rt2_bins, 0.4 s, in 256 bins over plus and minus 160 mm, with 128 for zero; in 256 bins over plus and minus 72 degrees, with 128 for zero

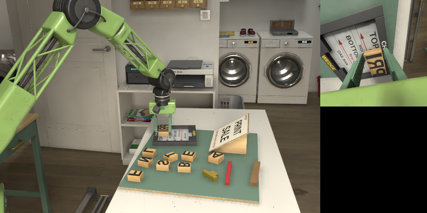R 847 233 38, 0 0 -100, -89 46 0, 50. Base. Camera 284 -1084 651, 37 87 -33, 92 -40 -3

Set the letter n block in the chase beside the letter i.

0 102 96 148 128 128 119 103 128 128 128
